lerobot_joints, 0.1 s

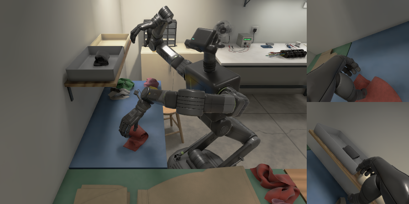R joints 145 69 -59 120 -86 106 -130, 347 -300 1221, 39 1 -92, 92 1 39, 62, tips 15 8 124, 21 85 125, 4 85 125, -12 86 121, -27 88 110. L joints 124 14 -115 107 65 -76 110, 531 17 863, 8 2 -100, -98 -19 -8, 48, tips 15 -14 124, 21 -77 125, 4 -78 125, -12 -78 121, -28 -80 109. Torso joints 171. Base. Camera 702 760 1538, -32 -77 -55, -92 39 0
{"right_j1.pos": 145.1, "right_j2.pos": 69.1, "right_j3.pos": -59.3, "right_j4.pos": 119.6, "right_j5.pos": -86.1, "right_j6.pos": 106.5, "right_j7.pos": -130.5, "right_grip.pos": 65, "right_thumb_x.pos": 15.0, "right_thumb_y.pos": 8.0, "right_thumb_z.pos": 124.2, "right_index_x.pos": 21.1, "right_index_y.pos": 85.2, "right_index_z.pos": 125.4, "right_middle_x.pos": 3.7, "right_middle_y.pos": 85.5, "right_middle_z.pos": 124.9, "right_ring_x.pos": -12.2, "right_ring_y.pos": 86.1, "right_ring_z.pos": 121.3, "right_little_x.pos": -27.3, "right_little_y.pos": 88.1, "right_little_z.pos": 109.5, "left_j1.pos": 124.5, "left_j2.pos": 14.2, "left_j3.pos": -115.1, "left_j4.pos": 107.0, "left_j5.pos": 65.2, "left_j6.pos": -75.8, "left_j7.pos": 109.6, "left_grip.pos": 50, "left_thumb_x.pos": 15.2, "left_thumb_y.pos": -14.4, "left_thumb_z.pos": 124.2, "left_index_x.pos": 21.4, "left_index_y.pos": -77.1, "left_index_z.pos": 125.4, "left_middle_x.pos": 4.2, "left_middle_y.pos": -77.6, "left_middle_z.pos": 125.2, "left_ring_x.pos": -12.2, "left_ring_y.pos": -77.7, "left_ring_z.pos": 121.5, "left_little_x.pos": -27.9, "left_little_y.pos": -79.8, "left_little_z.pos": 109.4, "t1.pos": 170.9, "forward.pos": 0.0, "left.pos": 0.0, "turn_left.pos": 0.0}

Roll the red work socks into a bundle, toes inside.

{"right_j1.pos": 145.1, "right_j2.pos": 69.1, "right_j3.pos": -59.3, "right_j4.pos": 119.6, "right_j5.pos": -86.1, "right_j6.pos": 106.5, "right_j7.pos": -130.5, "right_grip.pos": 65, "right_thumb_x.pos": 15.0, "right_thumb_y.pos": 8.1, "right_thumb_z.pos": 124.3, "right_index_x.pos": 21.2, "right_index_y.pos": 85.9, "right_index_z.pos": 124.6, "right_middle_x.pos": 3.7, "right_middle_y.pos": 85.7, "right_middle_z.pos": 124.7, "right_ring_x.pos": -12.2, "right_ring_y.pos": 85.9, "right_ring_z.pos": 121.3, "right_little_x.pos": -27.2, "right_little_y.pos": 88.5, "right_little_z.pos": 108.7, "left_j1.pos": 125.6, "left_j2.pos": 15.2, "left_j3.pos": -113.6, "left_j4.pos": 109.7, "left_j5.pos": 66.2, "left_j6.pos": -75.6, "left_j7.pos": 108.2, "left_grip.pos": 51, "left_thumb_x.pos": 15.2, "left_thumb_y.pos": -14.4, "left_thumb_z.pos": 124.2, "left_index_x.pos": 21.3, "left_index_y.pos": -78.2, "left_index_z.pos": 125.4, "left_middle_x.pos": 4.1, "left_middle_y.pos": -79.6, "left_middle_z.pos": 125.1, "left_ring_x.pos": -12.2, "left_ring_y.pos": -78.9, "left_ring_z.pos": 121.5, "left_little_x.pos": -27.9, "left_little_y.pos": -81.8, "left_little_z.pos": 109.4, "t1.pos": 171.0, "forward.pos": 0.1, "left.pos": 0.0, "turn_left.pos": 0.0}
